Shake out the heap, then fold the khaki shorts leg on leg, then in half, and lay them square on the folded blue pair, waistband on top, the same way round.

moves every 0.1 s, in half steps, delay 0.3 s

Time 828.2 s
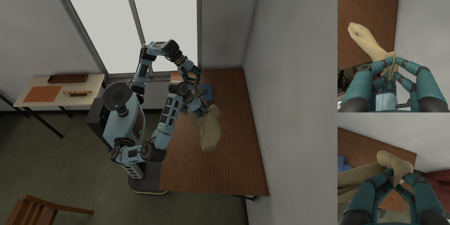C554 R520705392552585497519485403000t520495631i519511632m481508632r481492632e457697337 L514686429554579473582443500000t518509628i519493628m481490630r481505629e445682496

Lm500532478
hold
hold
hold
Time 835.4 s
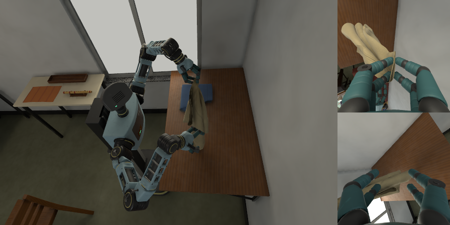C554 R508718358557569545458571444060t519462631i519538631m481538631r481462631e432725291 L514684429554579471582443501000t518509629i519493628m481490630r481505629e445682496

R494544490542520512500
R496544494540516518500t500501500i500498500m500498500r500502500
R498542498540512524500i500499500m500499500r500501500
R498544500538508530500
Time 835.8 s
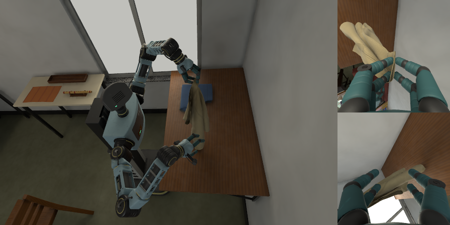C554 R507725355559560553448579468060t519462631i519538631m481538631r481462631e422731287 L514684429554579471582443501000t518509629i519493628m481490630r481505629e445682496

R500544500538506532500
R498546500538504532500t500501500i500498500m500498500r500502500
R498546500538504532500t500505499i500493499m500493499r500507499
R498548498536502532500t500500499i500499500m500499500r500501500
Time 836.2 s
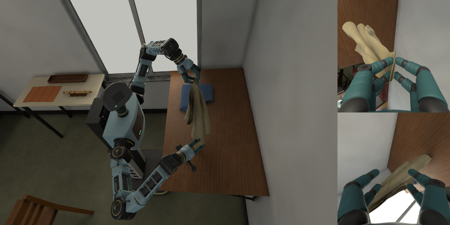C554 R507732355554556563435575488058t519463631i519537631m481537631r481463631e418734285 L514684429554579471582443501000t518509629i519493628m481490630r481505629e445682496

R498548500536502532500t500500499
R500550500536502532500t500499500i500502500m500502500r500498500
R500550500538504532500
R500552500538504534500t500501501i500498500m500498500r500502500
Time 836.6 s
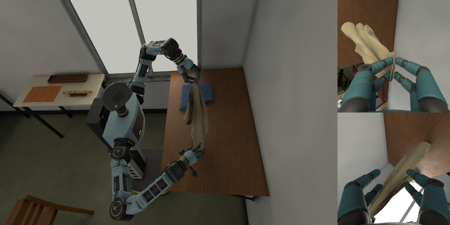C554 R507740355545551573423563504054t519464630i519535631m481535631r481466631e416736285 L514684429555579471582443501000t518509629i519493628m481490630r481505629e445682496

R498554500538504534500i500499500m500499500r500501500
R498556500538504534500
R498556500536504532500t500501500
R498558500536504532500i500498500m500498500r500502500
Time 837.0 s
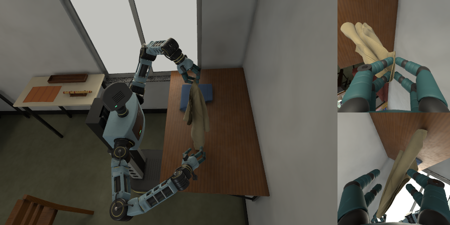C554 R507747355539544581414548515053t519465631i519535631m481535631r481466631e415738285 L514684429554579471582443501000t518509629i519493628m481490630r481505629e445682496

R498558500536504532500t500501500i500499500m500499500r500501500
R498558500536504532500t500501500i500498500m500498500r500502500
R498554502534504530500i500499500m500499500r500501500
R498546502530502524500r500499500
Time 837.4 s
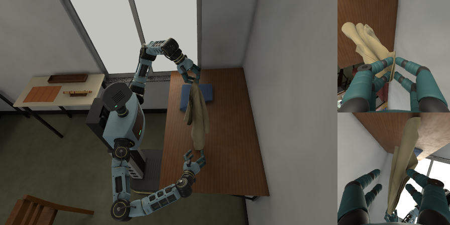C554 R507757355533531589407524526051t519466631i519534631m481534631r481467631e415741285 L514684429554579471582443501000t518509629i519493628m481490630r481505629e445682496

R498536502524502520500r500499500
R498528502516502514500
R498518502510502510500
hold
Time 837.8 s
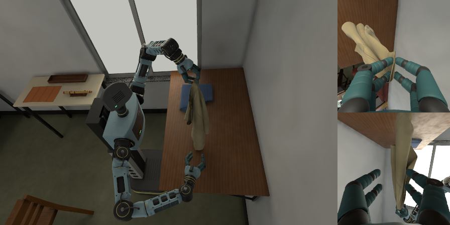C554 R507765355530520593405505530050t519466631i519533631m481533631r481467631e416745285 L514684429554579471582443501000t518509629i519493628m481490630r481505629e445682496

R496502502502500502500
hold
hold
hold
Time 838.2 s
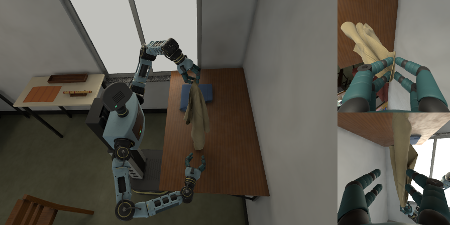C554 R507767355530517594405500531050t519466631i519533631m481533631r481467631e417746285 L514684429555579471582443501000t518509629i519493628m481490630r481505629e445682496

hold
hold
R500496506
hold
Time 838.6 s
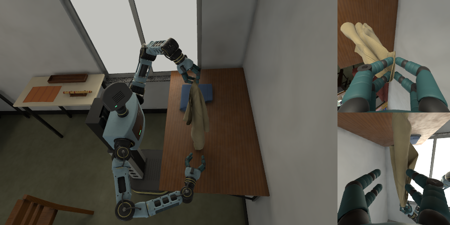C554 R507767355530517594405500531050t519466631i519533631m481533631r481467631e417746285 L514684429555579471582443501000t518509629i519493628m481490630r481505629e445682496

hold
R498498504
hold
hold
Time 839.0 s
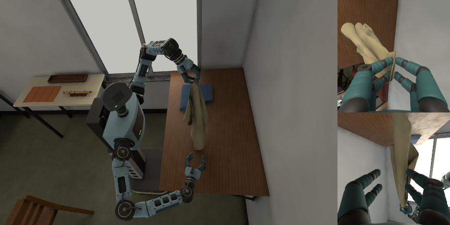C554 R507767355530517594405500531050t519466631i519533631m481533631r481467631e417746286 L514684429555579471582443501000t518509629i519493628m481490630r481505629e445682496

hold
hold
hold
hold
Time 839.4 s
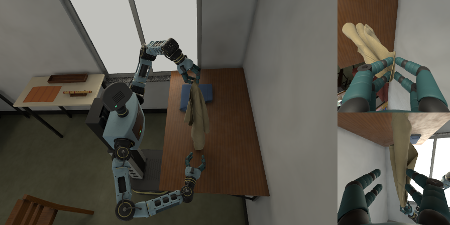C554 R507767355530517594405500531050t519466631i519533631m481533631r481467631e417746286 L514684429555579471582443501000t518509629i519493628m481490630r481505629e445682496

hold
hold
hold
hold
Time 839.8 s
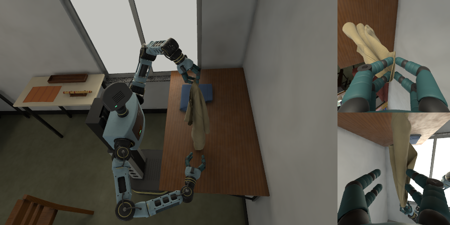C554 R507767355530517594405500531050t519466631i519533631m481533631r481467631e417746286 L514684429554579471582443501000t518509629i519493628m481490630r481505629e445682496

hold
hold
hold
hold
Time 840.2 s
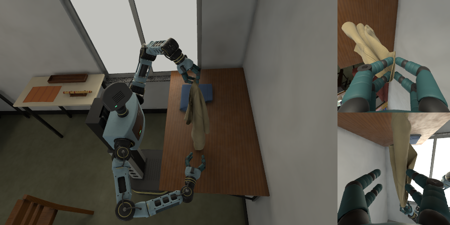C554 R507767355530517594405500531050t519466631i519533631m481533631r481467631e417746286 L514684429555579471582443501000t518509629i519493628m481490630r481505629e445682496

hold
hold
hold
hold
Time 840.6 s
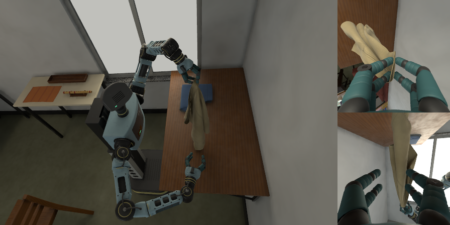C554 R507767355530517594405500531050t519466631i519533631m481533631r481467631e417746286 L514684429554579471582443501000t518509629i519493628m481490630r481505629e445682496

hold
hold
hold
hold
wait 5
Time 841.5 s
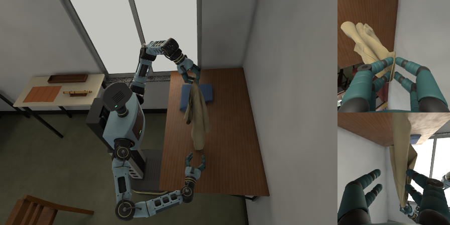C554 R507767355530517594405500531050t519466631i519533631m481533631r481467631e417746286 L514684429555579471582443501000t518509629i519493628m481490630r481505629e445682496

hold
hold
hold
hold
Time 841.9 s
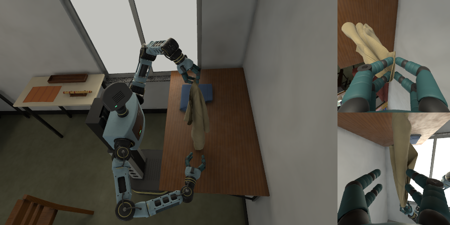C554 R507767355530517594405500531050t519466631i519533631m481533631r481467631e417746286 L514684429554579471582443501000t518509629i519493628m481490630r481505629e445682496

hold
hold
hold
hold
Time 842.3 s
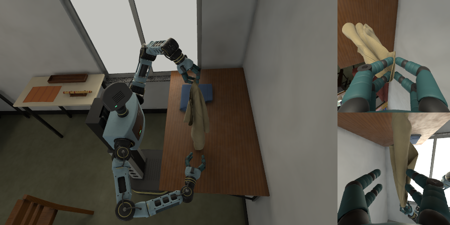C554 R507767355530517594405500531050t519466631i519533631m481533631r481467631e417746286 L514684429554579471582443501000t518509629i519493628m481490630r481505629e445682496

hold
R496492506t500501500r500501500
R494486512498498500500i500498500m500498500r500502500
R492476522496498500500i500499500m500499500r500501500
R490468530494496500500t500501500i500498500m500498500r500502500
R486458540494494502500i500499500m500499500r500501500e510486500
